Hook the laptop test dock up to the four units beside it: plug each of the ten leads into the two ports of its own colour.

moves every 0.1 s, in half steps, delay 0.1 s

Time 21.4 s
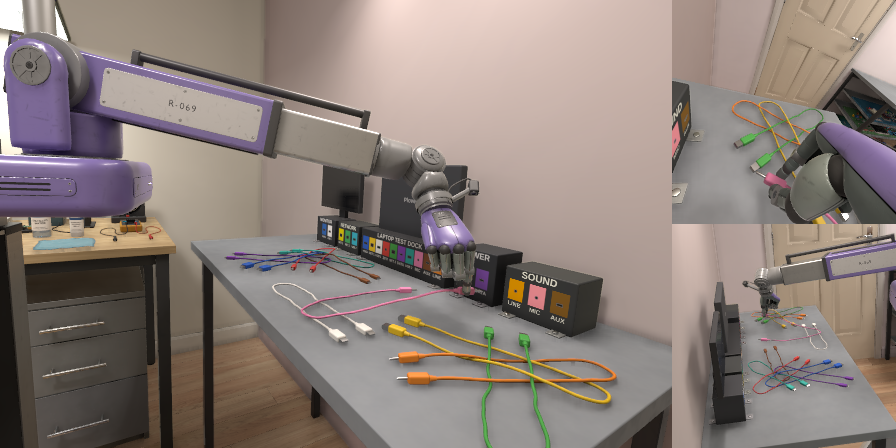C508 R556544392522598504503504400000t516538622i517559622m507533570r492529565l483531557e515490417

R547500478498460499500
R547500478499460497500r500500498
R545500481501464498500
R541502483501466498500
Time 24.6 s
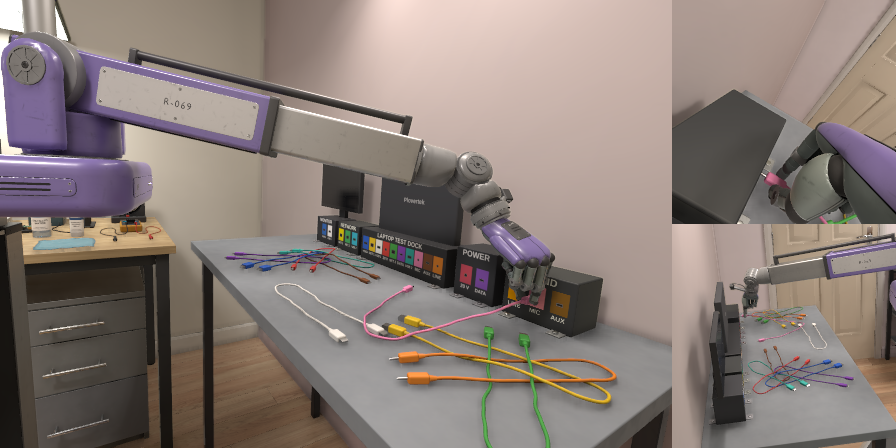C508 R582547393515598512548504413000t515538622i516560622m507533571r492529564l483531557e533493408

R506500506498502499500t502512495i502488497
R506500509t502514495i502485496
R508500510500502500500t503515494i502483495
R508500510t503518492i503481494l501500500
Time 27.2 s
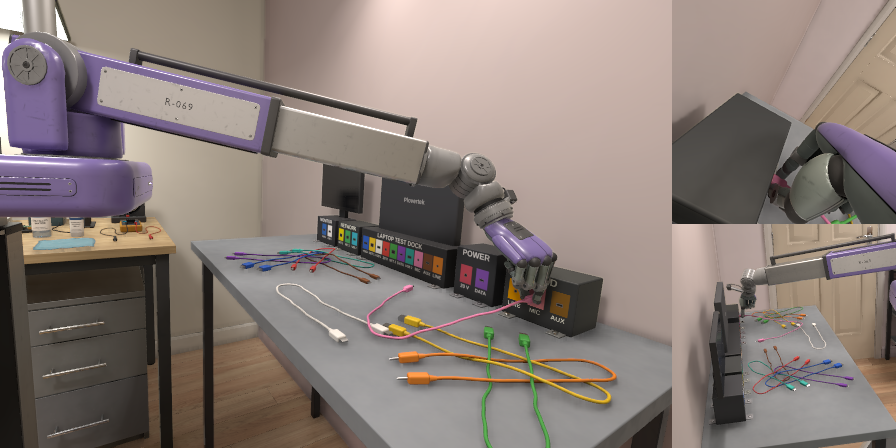C508 R584548394516598511545503411000t517539622i516560622m507533570r492529564l483531556e536493411

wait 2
R499500502t502507498i501494499
R501500503t500500501i500499500r500500499l499500500
R501500503t500499500i500501500r500500499l500500499
R503500502r500500501l501500500
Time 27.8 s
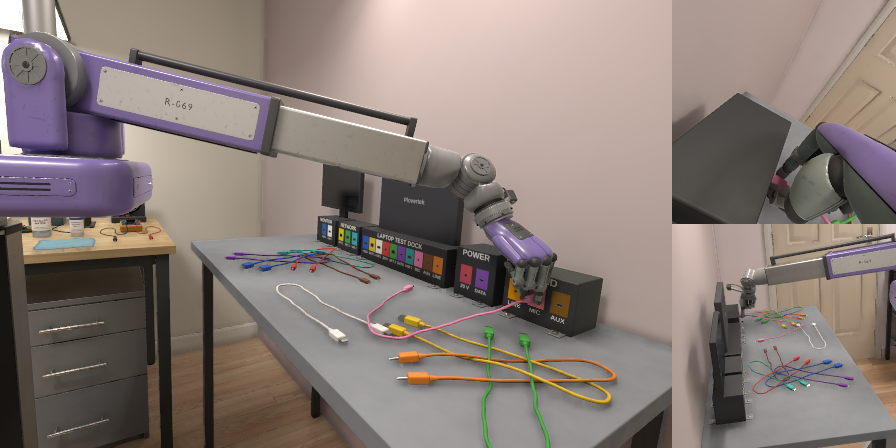C508 R584548394515598511545503411000t517537623i516561622m507533570r492529564l482531556e536494411

R502498501t501499499i500501500r500500501l501500500
R500492500
R492476497t501495500i499504501m500500501l500500501
R481462493t499494500i499505501m500501508r500500503l500500505
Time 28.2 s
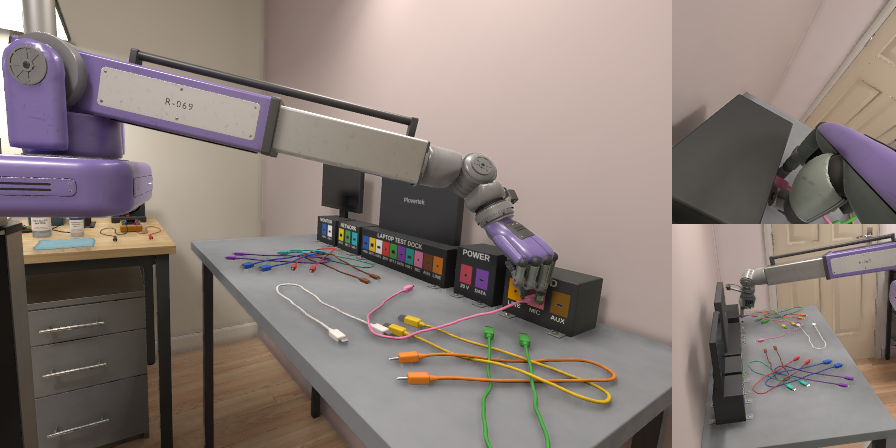C508 R585547394515598511545503411000t518536622i516562622m507533570r492529565l483531556e536493411

R451456491500498500500t498495500m499502509r499502509l500499507
R425462496500496500500i500501500m499501506l500501507
R411476518501494498500i500498500m499502509l500501505
R412490542501492498500t499500500m500501503r500501505l500502507
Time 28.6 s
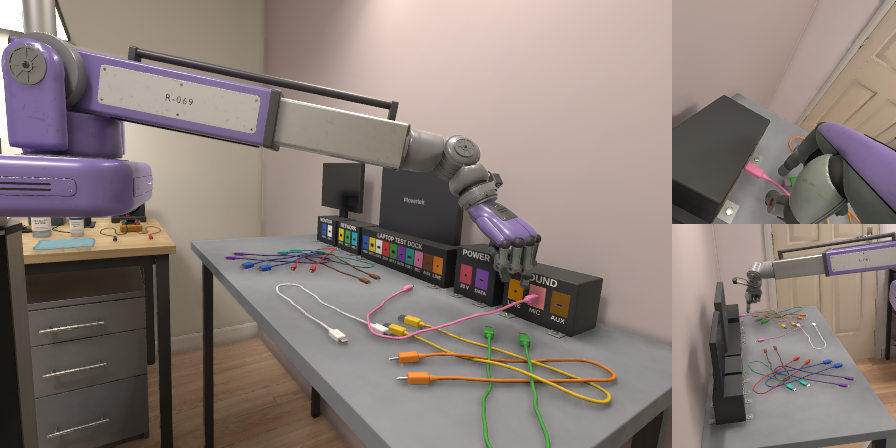C508 R574540394515598512547503412004t516531622i516566623m506534578r491530573l482530563e528487410

R415500560500492500500m500501503r500501504l500501506
R418506564502490501500m500501504l500501506
R418508567502490501500m500501505l500501502
R421512566503490499500l500501502
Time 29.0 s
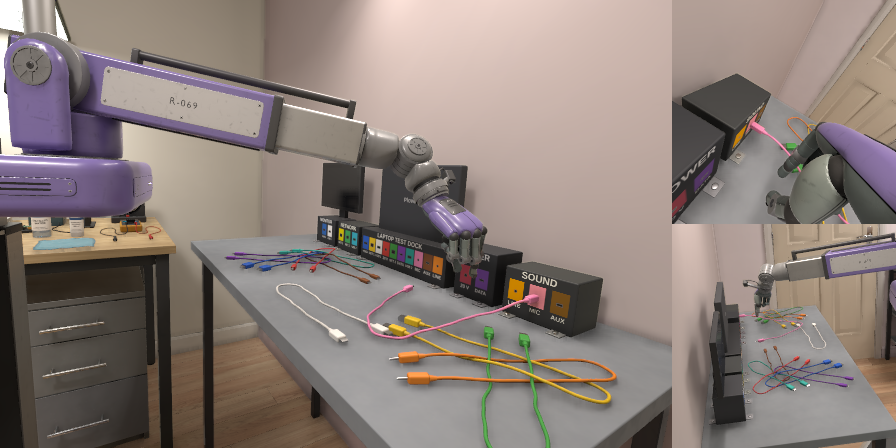C508 R557540406515598513552503415004t515531622i515565623m506535584r491531578l482532569e509486417

R421516566503490499500
R424520566503490499500
R430524560502492501500
R440524550502492501500
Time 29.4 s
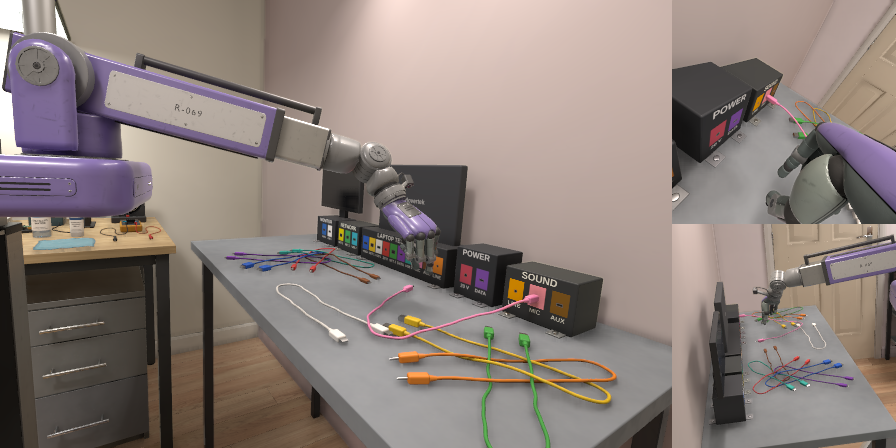C508 R541544419515598515558504418004t515531622i515564623m506536587r491532578l482532570e492489427

R455522538502494501500
R466516528502496501500
R482508514
hold
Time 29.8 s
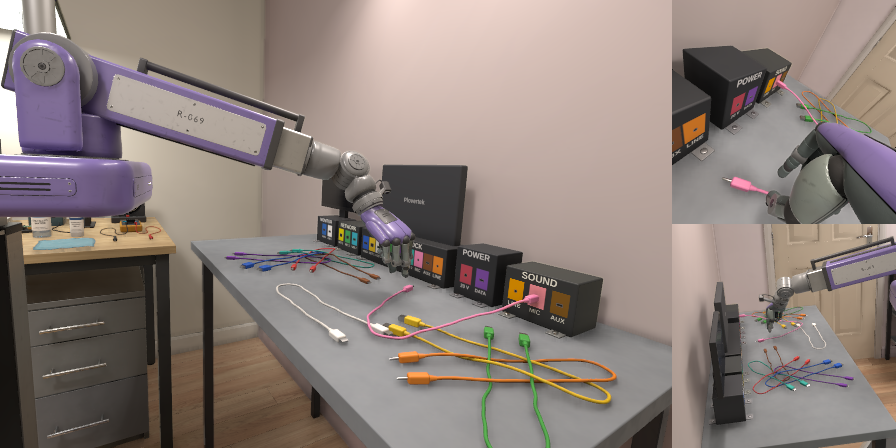C508 R533548427515598516561504420004t515531622i515564623m506536587r491532578l482532570e483492432

hold
hold
R510508504500490500500
R521518511501482498500
R529526518501476498500
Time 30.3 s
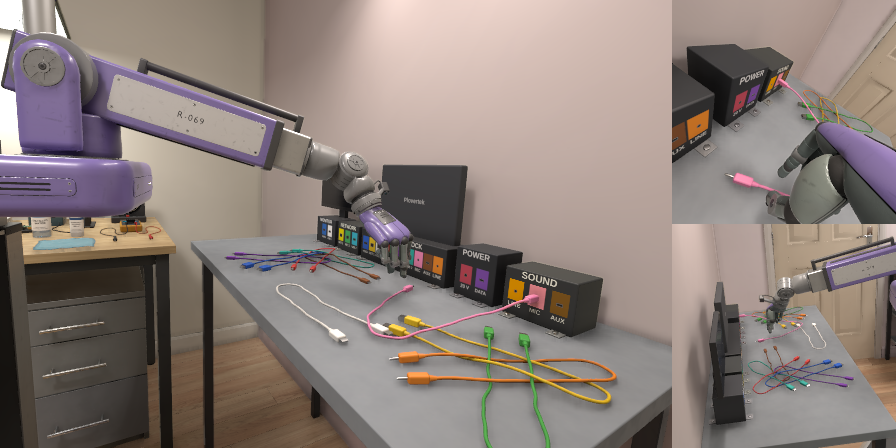C508 R533548428514598517562504422004t515531622i515564623m506536587r491532578l482532570e483493433

R529530518500474500500
R524530515500478500500
R517528511501486498500
R508522505
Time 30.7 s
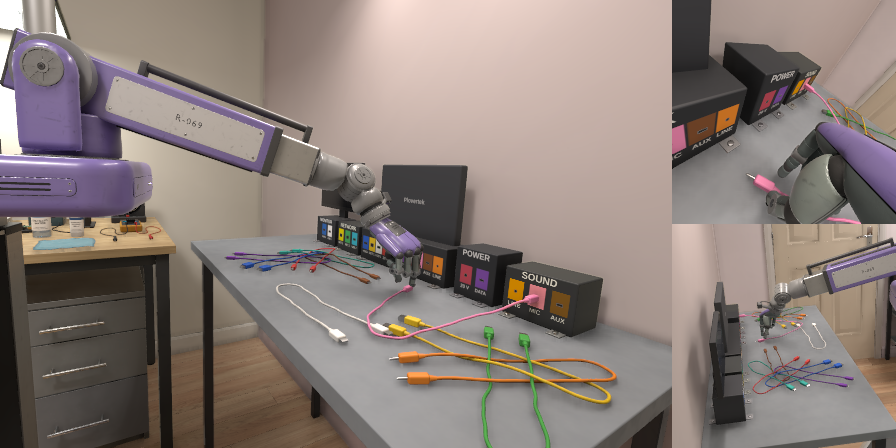C508 R539554431511598519574504433004t515531622i515564623m506536587r491532578l482532570e487498432

R503516502
R500508500500500500500
hold
Rt500503500i501497499
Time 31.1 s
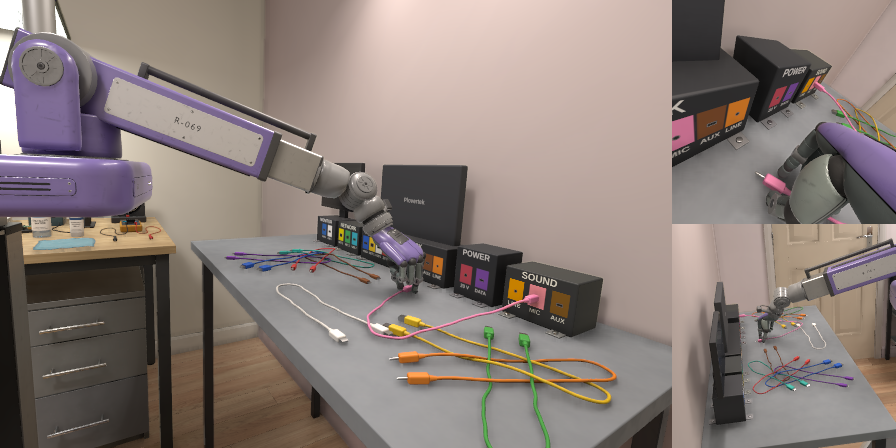C508 R540558432511597519576504435004t515531622i515564623m506536587r491532578l482532570e488501432

Rt500505500i501495499
Ri500498500
Rt500505500i499503501
Rt499505500i499503501
Ri500499500
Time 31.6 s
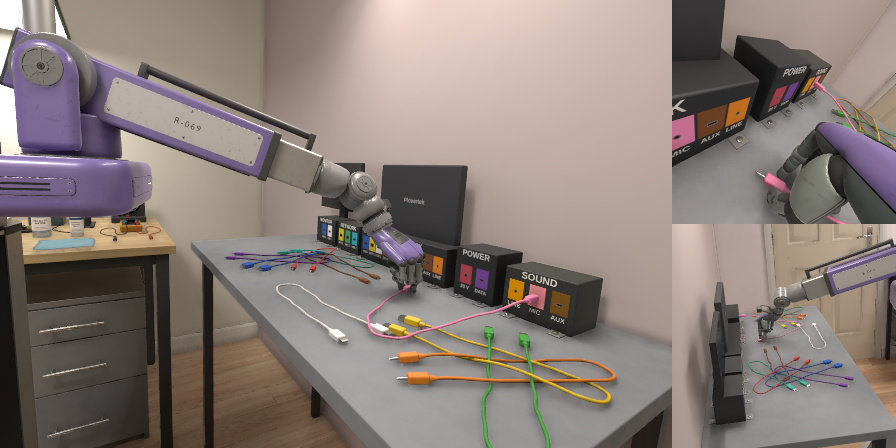C508 R540558432511597520576504435000t516534622i516562622m506536587r491532578l482532570e488501432

Rt499505499i500496499
Rt500506499i501495499
hold
Rt500508497i501494499m500500499l501500500
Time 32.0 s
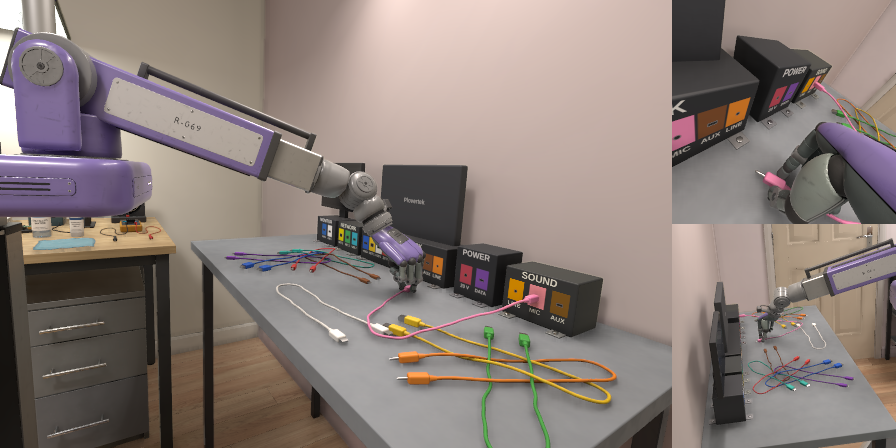C508 R540558433511597520576504435000t516537622i516561622m506536587r491532578l482532570e488501432

Rt501516493i502486496m500498496r500499496l501499497
Rt502523489i503479493l502499496
Rt502521490m500498496r500499496
Rt502522490i504479493m500498496r500499496l502500496
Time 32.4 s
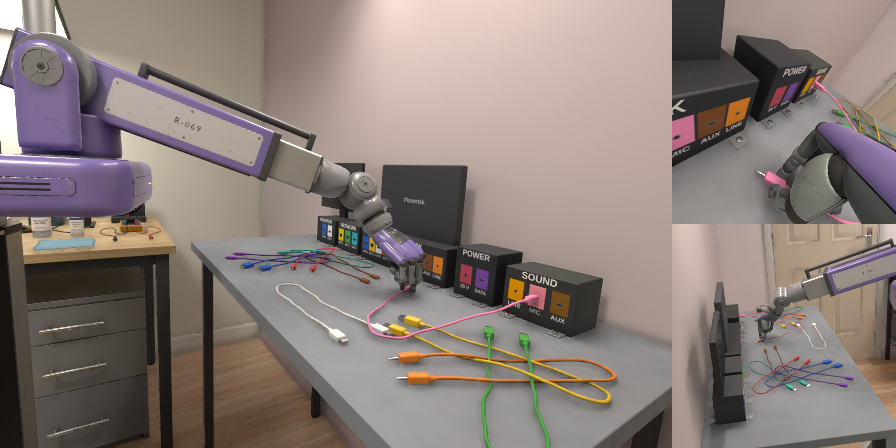C508 R540558432511597520576504435000t516539622i516560622m506535584r491531576l482531568e488501432

Rm500498496r500499496l501499496
Rm500498496r500499496
Ri498479492m500499496r500499496l501499496
Rt504521490m501499496r500499496
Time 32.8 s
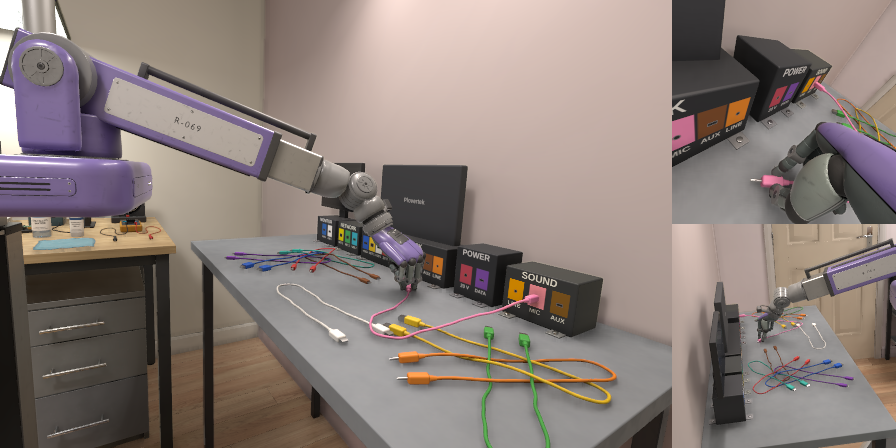C508 R540558432511597520576504435000t515539622i524558622m506534581r492530572l483530563e488501432

hold
Rt507521490i495479492m501499496r500499496l500500498
hold
R499496497t508521490m500499496r500500496
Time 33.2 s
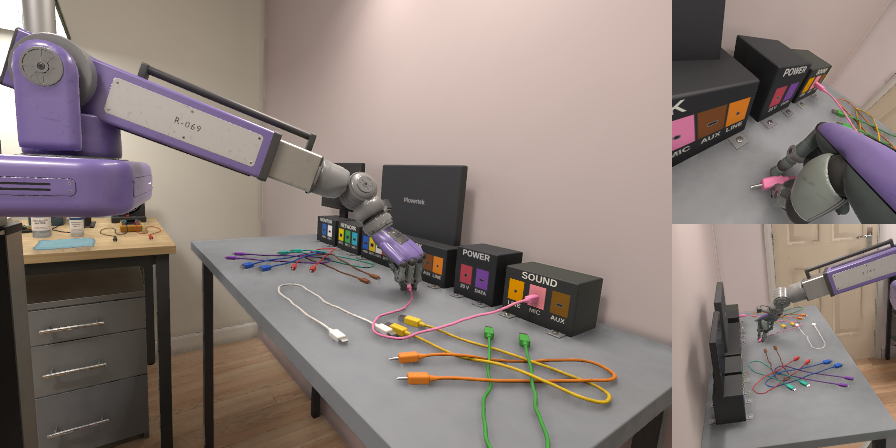C508 R540558432511597519576504435000t514540621i524558622m507534580r492529569l484530559e488501432

R498482499t509522490i502481493m500499496r500500496l500501499
R497466505500504500500t507522490i503484495m500499496
R492456516500514500500t503516494i501491498m500499496r500500497l500501499
R488456530500524500500t500511496i500493498m500499496r500500497
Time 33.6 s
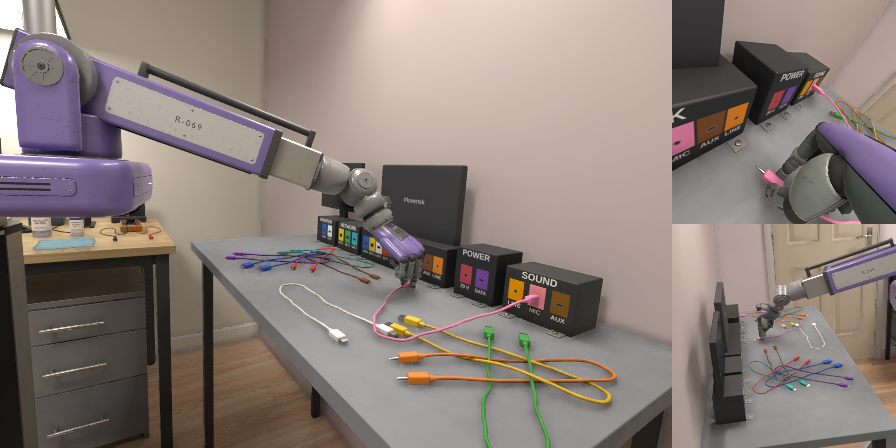C508 R540555433511597519576504435000t520538622i518559622m507533575r492528565l483531557e488498433

R484464544499532502500t499512495m500500497l501500500
R482472548499534502500t499514494i501490497
R483480546500534500500t500515494i502485496
R485486540500530500500t501516493i503482495
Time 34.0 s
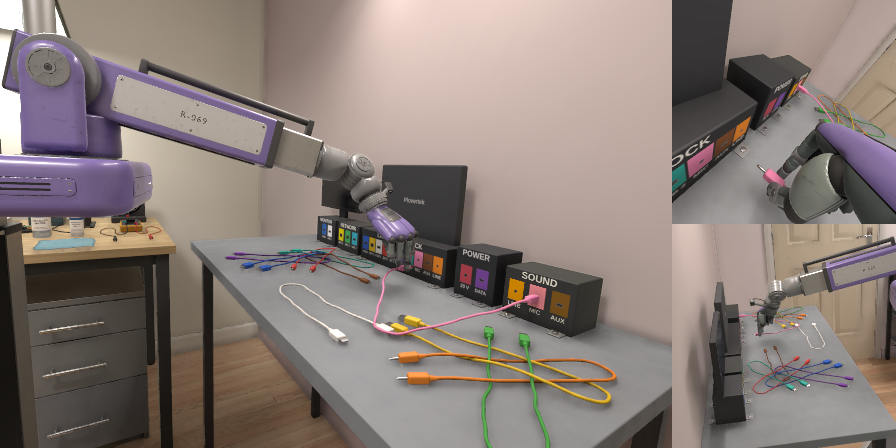C508 R537548440514598516561504421000t518539622i516561622m507532571r492528564l483531556e487492444

R488492530499524502500t502518492i504480494m500500499
R493494519499516502500t501514494i502486496
Rt501510496i500492498
hold
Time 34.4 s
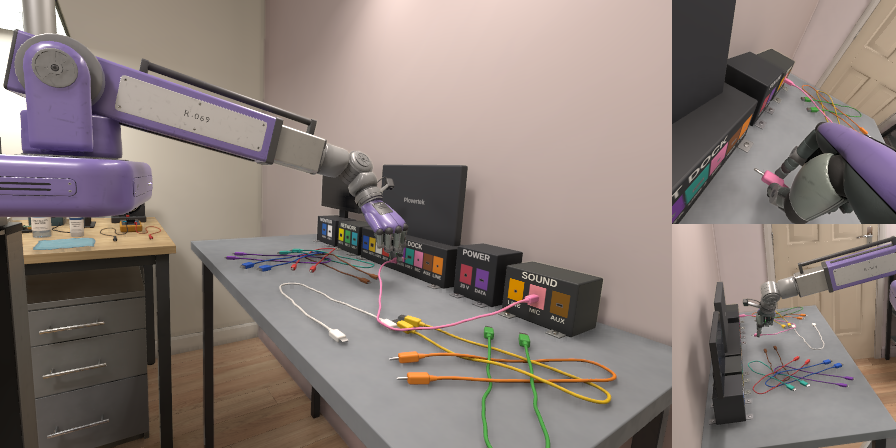C508 R535546447517598513546504411000t518538622i519559622m507532570r492528564l483531556e488491453

hold
hold
R510502506500496500500
R519504514499492502500
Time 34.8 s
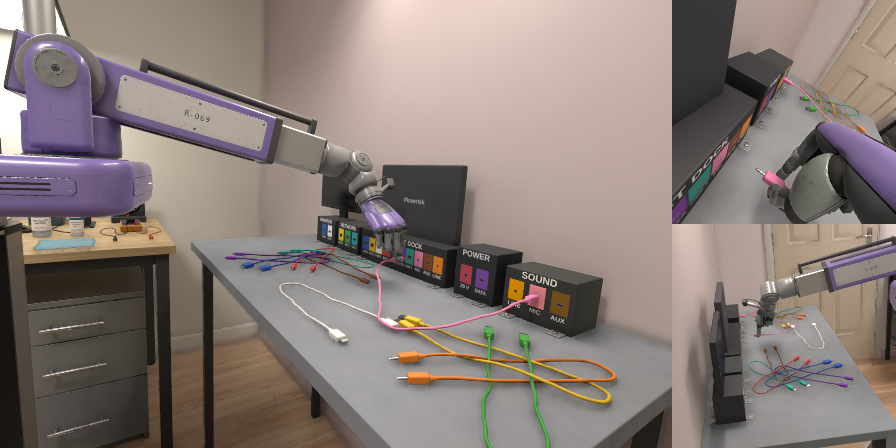C508 R535545447517598513546504411000t517538622i516559622m507532570r492528564l483531556e488491454

R528506520498490503500
R531506519499490506500
R527506517500492504500
R520504513499494502500
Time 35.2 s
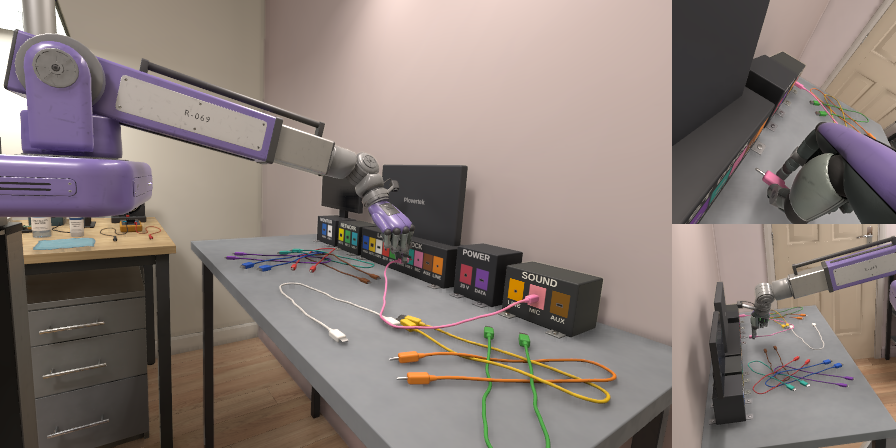C508 R540547451514598512551504414000t517538622i516559622m507532570r492528564l483531556e493492456

R514500508
R508498505500498500500
R505498503
R504498500
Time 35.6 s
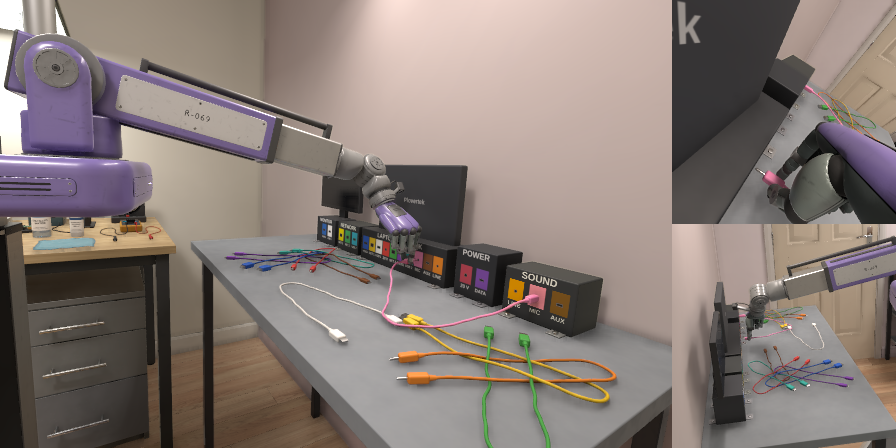C508 R543547453512598512553504415000t517538622i516559622m507532570r492528564l483531556e497492458

R504498500
R504498500t500511496
hold
hold
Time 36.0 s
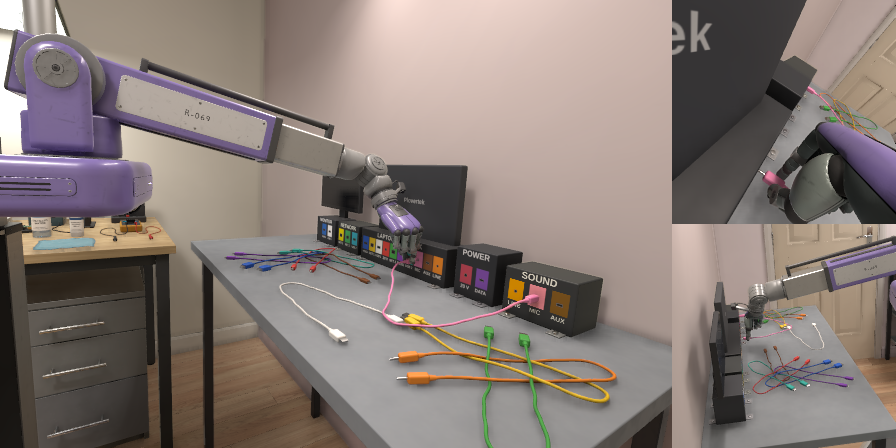C508 R544548454512598512553504416000t517538622i516559622m507532570r492528564l483531556e498492459

hold
R503500502
R505500503501502498500
R506500506t502512496i501491498
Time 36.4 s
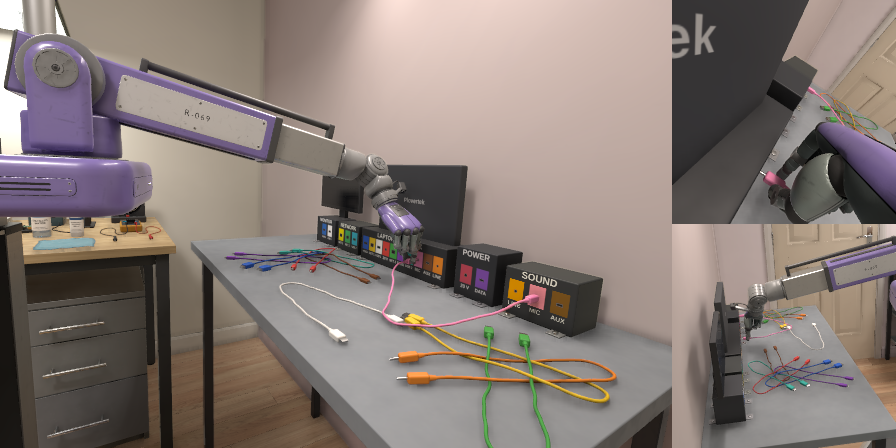C508 R545548454512598512553504415000t516538622i516560622m507532570r492528564l483531556e498492459

R506500506t503514495i502488497
R506500509500502500500t503516494i502486496
R507500507t503518492i503483495
R509498508501502498500t504520491i503481494
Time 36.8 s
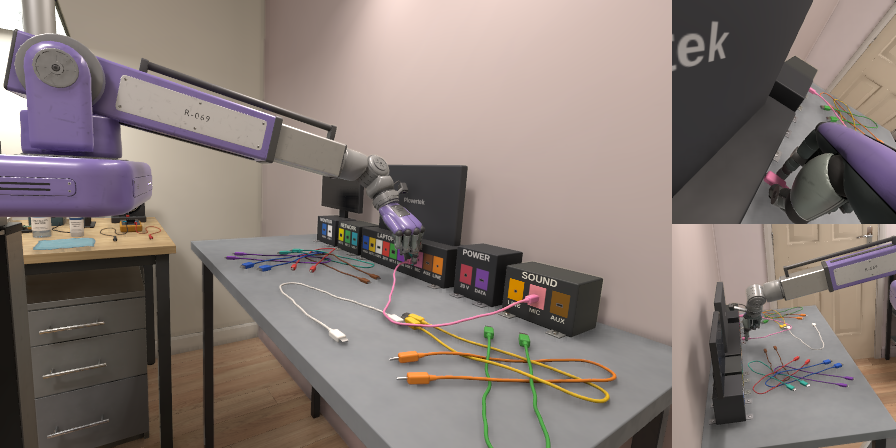C508 R546548455513598512552504414000t515539622i516560622m507532570r492528564l483531556e499493460

R509500508t505522489i504479492
R511500509t505522490
R513500510501500498500i503478492
Rt507519491i499477491
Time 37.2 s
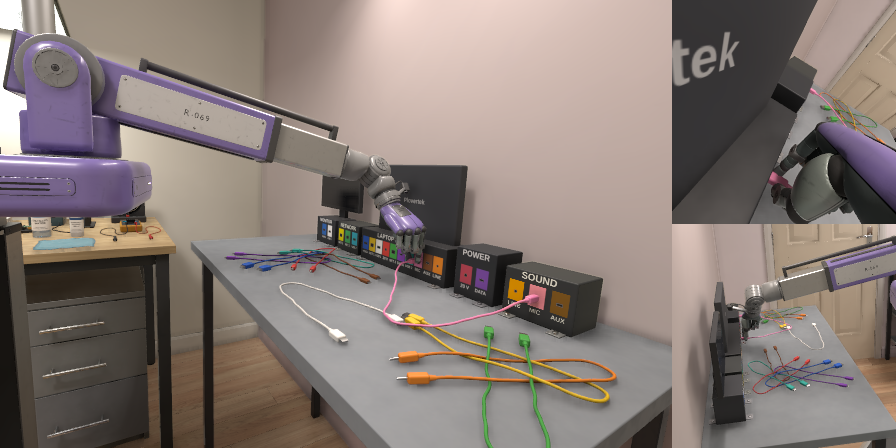C508 R547548455513598512551504414000t513541621i522561622m507532570r492528564l483531556e501493461

R507500507501500498500
R504500505t510520490i496475490
Rt509520491i501477492
hold
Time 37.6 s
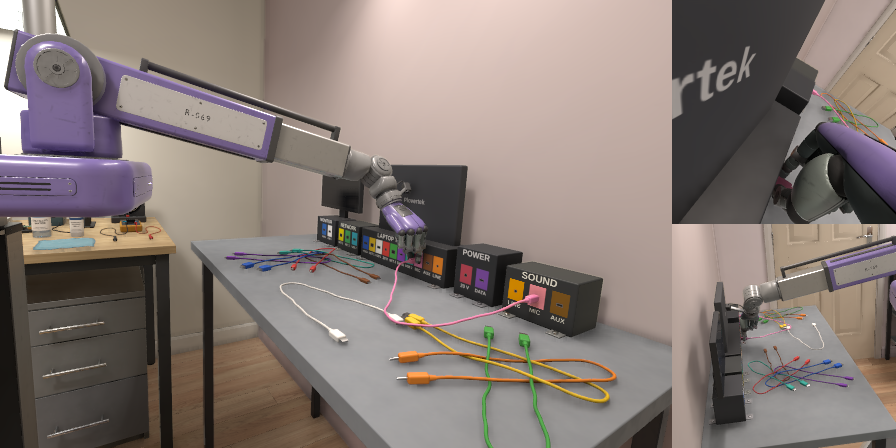C508 R548548456514598513550504414000t513540621i517561622m507532570r492528564l483531556e502493462

hold
Rt508520490i496475490
hold
Rt507519491i495478491
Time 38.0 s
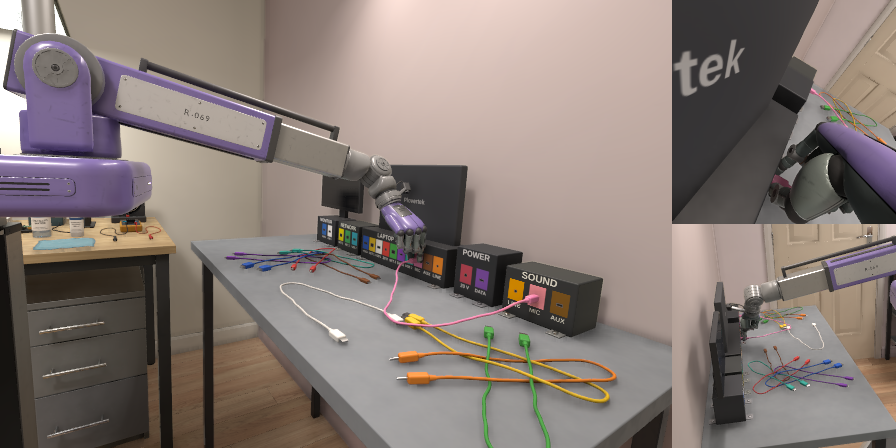C508 R548548456514598512550504413000t516540622i522560622m507532570r492528564l483531556e501493461

R500500500t509517493i499482494
R497500498t509515494i500483495
R498500496t508514494i499484495
Ri501486496
